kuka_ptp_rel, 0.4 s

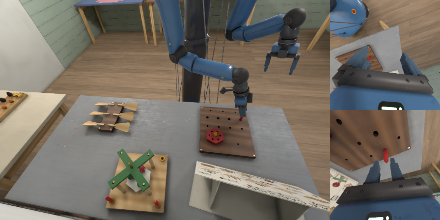R joints -43 4 90 4 -74 -12, 405 104 75, 20 28 -94, -81 59 0, 31. L joints 17 -20 143 0 -112 -66, 310 288 233, 19 6 -98, 73 66 18, 94. Torso joints 818. Base. Camera 845 -347 721, -65 6 -76, 19 98 -8

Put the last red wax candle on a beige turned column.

R: PTP_REL {A1 -0.75, A2 1.28, A3 -2.24, A4 -0.25, A5 0.64, A6 -0.01}
L: PTP_REL {A1 0.17, A2 0.10, A3 -0.13, A4 0.07, A5 -0.01, A6 -0.14}
